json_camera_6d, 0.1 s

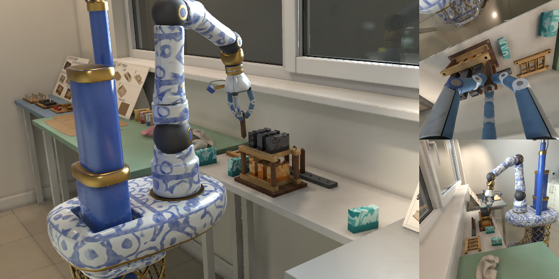R 110 -82 1695, 17 92 35, 29 -38 88, 11, tips 0 -13 146, 11 6 146, -13 7 146. Base. Camera 627, -5 -96 -27
{"arm": {"position": [0.110, -0.082, 1.695], "rotation": [-0.941, 0.052, 0.334, 0.290, -0.384, 0.876], "gripper": 0.011, "thumb": [0.000, -0.013, 0.146], "index": [0.011, 0.006, 0.146], "middle": [-0.013, 0.007, 0.146]}, "base": [0.000, 0.000, 0.000]}

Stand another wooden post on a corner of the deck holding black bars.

{"arm": {"position": [0.109, -0.069, 1.695], "rotation": [-0.941, 0.049, 0.334, 0.293, -0.375, 0.880], "gripper": 0.018, "thumb": [0.000, 0.010, 0.131], "index": [-0.019, -0.010, 0.121], "middle": [0.016, -0.009, 0.123]}, "base": [0.000, 0.000, 0.000]}
